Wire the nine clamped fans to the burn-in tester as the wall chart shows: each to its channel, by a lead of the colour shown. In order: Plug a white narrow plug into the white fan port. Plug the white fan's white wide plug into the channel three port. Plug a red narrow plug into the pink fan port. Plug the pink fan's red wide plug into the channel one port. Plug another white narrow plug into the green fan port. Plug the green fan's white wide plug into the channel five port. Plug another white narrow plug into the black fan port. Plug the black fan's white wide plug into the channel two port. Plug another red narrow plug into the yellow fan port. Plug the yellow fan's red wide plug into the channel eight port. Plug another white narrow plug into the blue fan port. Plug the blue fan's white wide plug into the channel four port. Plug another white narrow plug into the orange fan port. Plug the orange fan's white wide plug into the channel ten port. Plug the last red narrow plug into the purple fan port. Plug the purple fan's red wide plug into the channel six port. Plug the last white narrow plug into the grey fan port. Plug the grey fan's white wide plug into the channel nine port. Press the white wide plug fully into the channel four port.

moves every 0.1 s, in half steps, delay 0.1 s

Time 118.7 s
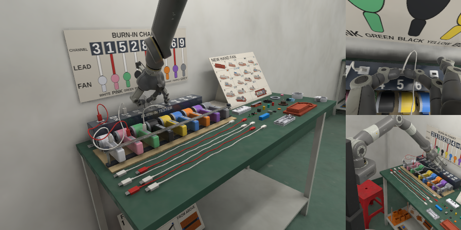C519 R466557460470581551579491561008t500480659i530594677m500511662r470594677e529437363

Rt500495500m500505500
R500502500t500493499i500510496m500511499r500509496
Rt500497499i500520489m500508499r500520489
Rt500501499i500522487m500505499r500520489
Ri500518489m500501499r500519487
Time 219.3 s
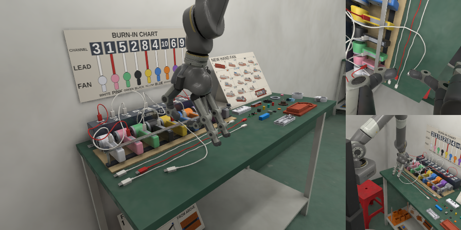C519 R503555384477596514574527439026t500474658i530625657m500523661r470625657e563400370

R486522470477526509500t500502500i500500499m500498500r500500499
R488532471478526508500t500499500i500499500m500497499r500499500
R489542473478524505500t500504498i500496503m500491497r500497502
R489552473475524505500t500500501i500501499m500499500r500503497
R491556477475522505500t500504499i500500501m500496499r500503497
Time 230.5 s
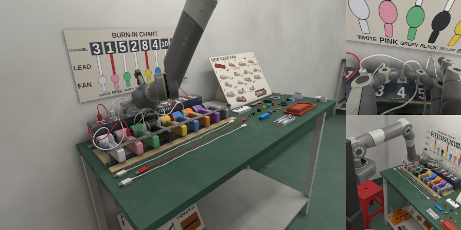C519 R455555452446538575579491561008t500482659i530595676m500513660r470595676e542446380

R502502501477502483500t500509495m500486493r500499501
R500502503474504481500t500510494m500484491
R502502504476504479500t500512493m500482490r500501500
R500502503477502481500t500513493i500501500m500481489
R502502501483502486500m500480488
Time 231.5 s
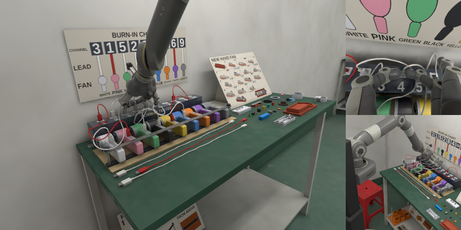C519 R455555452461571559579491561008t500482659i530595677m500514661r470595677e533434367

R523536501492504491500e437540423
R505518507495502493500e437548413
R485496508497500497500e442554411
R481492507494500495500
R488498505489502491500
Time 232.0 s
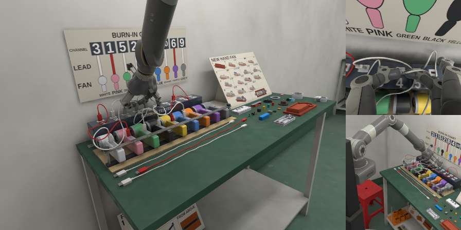C519 R457556452465576555579492561009t500481659i530595677m500513660r470595676e519442347

R499510502492502491500
R502516501
R502522501
R502526501
R503528500
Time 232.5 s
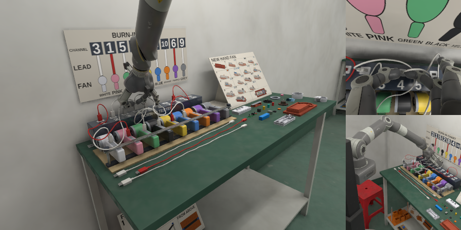C519 R455556452469580551579491561008t500482658i530595677m500514660r470595676e515450342

R502528501
R502528501
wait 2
R502530501
R502532501
R502534501
R502536501
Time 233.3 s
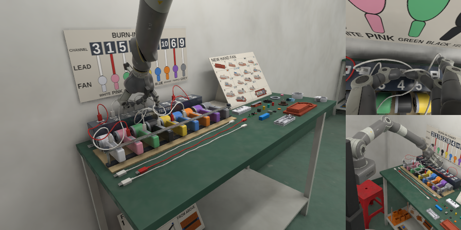C519 R455557452469580551579491561009t500482658i530595677m500514659r470595676e515451342

hold
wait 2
R502528501
R502524501
R502518501
R502512501
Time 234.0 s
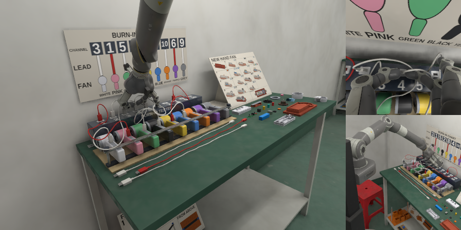C519 R455557452469580551579492561009t500482658i530595677m500514659r470595676e515451342

R502506501
R500500500
R500496500
R500496500
R500496500500500500500t500512493m500482490r500499500
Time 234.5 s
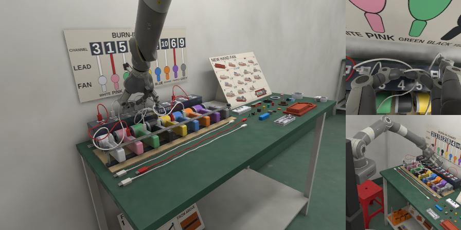C519 R455557452470581551579491561008t500482658i530595677m500514660r470595676e515451341

Rt500511494m500484491
Rt500508496i500499500m500489494r500498501
Rm500490495r500499500
Rt500507496r500501500
hold
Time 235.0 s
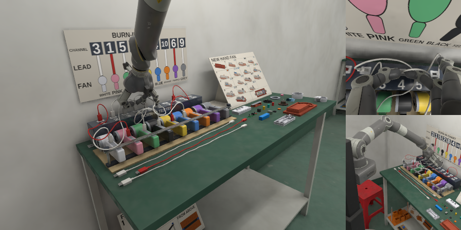C519 R455556452470581551579491561008t500482659i530594677m500513661r470593677e515450341

R500500500t500505497i500508496m500493496r500509496
Rt500501498i500519490m500499498r500519490
R500498500t500499499i500529481m500503499r500528482
Rt500498499m500504499
Ri500512490m500504500r500512490
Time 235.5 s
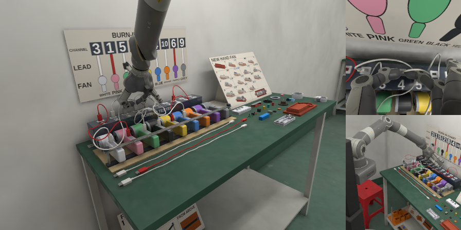C519 R455556452470581551579491561009t500482658i530616664m500515660r470616664e515450341

Ri500506495r500505495
Rm500501500
Rr500504496
R501498498
R504492493r500505496
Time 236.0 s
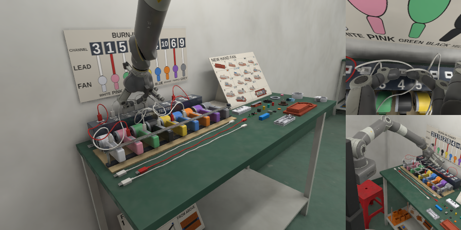C519 R455556452470581551579491561014t500480657i530625656m500518660r470621661e515450341

R508482488r500505496
R510468482
R518458481t500492500m500508500r500501499
R534456484t500484502m500516501
R552460491t500483503m500517503
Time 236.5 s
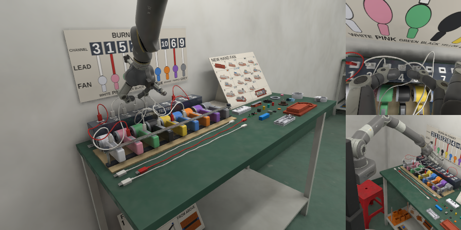C519 R459548448469580551579491561020t500477658i530625657m500521660r470624658e516441338

R568462500e531426510
R578466501500500497500
R579470496500500494500
R579474491499502492500
R575480480499502486500
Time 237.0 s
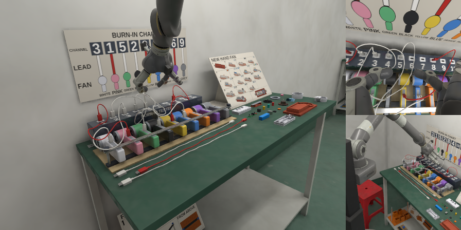C519 R478538447471581551578489561050t500462660i530625657m500535663r470623658e525420341

R571484469498502477500
R569490456500502469500
R567494449501504464500
R565496445501504462500r500502498
R566496446501502462500
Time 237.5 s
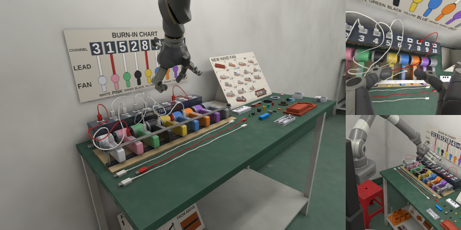C519 R498535436493585552574470560050t500462660i530625657m500536663r470623658e521418324

R567496449500502463500
R564500455498500465500
R562504461497496466500
R561508465493492468500
R561512471490488471500
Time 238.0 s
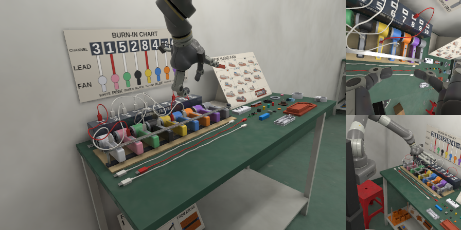C519 R517535422518584550560450562050t500462661i530625657m500536663r470623659e516428303

R561516478489486473500
R560520482485484474500
R558522487482482477500
R559524492481478479500
R558526494480478480500
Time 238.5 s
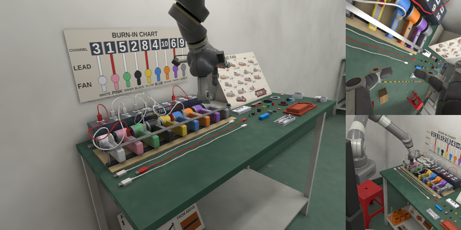C519 R533541417530585544536447577050t500462661i530625657m500536663r470623659e516427304

R558526494479478482500e504490542
R558526494480478480500t500507497m500493497r500502498e504494542
R559528492480478480500t500512497m500489497e505494544
R556528492479478482500
R556526492479478482500t500507499m500488499
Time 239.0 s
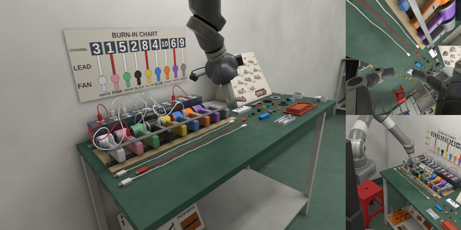C519 R550548415538586534508460591036t500469658i530625657m500528660r470622659e517423316

R556526492481478482500t500506500m500495500
R556528492480478483500t500503500m500495500
R556530492480478486500m500497500
R555536494479480490500t500502500
R551540493479482498500t500503500
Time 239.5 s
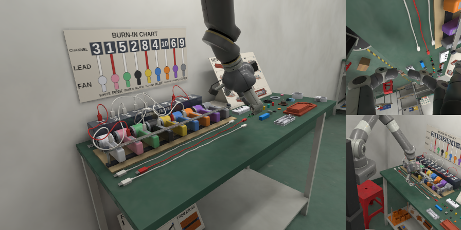C519 R566557413544586527482479596020t500476658i530625657m500519660r470622659e519424328

R548546493478484505500t500500499i500499501m500498499r500502498
R546548495477486509500t500503498i500497503m500494498r500499500
R542548496478488513500t500500499i500499500m500499500r500503497
R534540497481490513500t500503499i500498501m500497499r500502498
R521528497487494510500t500501501i500502498m500503502r500503497
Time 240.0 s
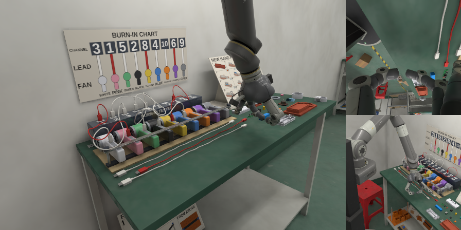C519 R578570411537592514469498595014t500478657i530623659m500516659r470619662e531421354

R513516498492498506500m500503501r500503497
Rr500503497
Rr500507494
hold
Rr500508493
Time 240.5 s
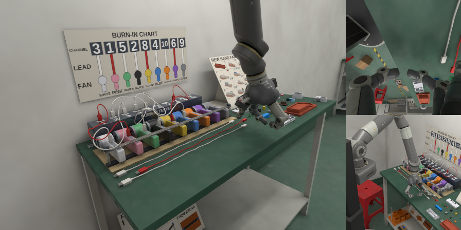C519 R580573410533594510467502594016t500479658i530625656m500518660r470620661e538420364

R500504500r500503497
R500510500
R500518500
R500528500
R499532502
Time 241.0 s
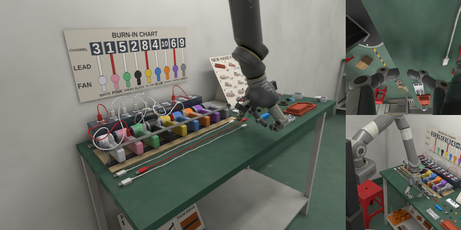C519 R580576410533594510467502594016t500479658i530625656m500519660r470624657e538421365

R499528502
R501520498
R508514491
R513508482
R523506470i500498502
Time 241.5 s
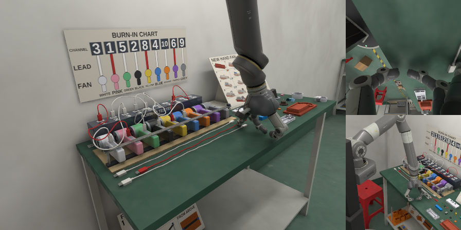C519 R581582409533594510467502594016t500479658i530627655m500519660r470625657e537427368

R531502461
R536500454i500498502
R532498459
R519492474i500498502
R505482494500500500500
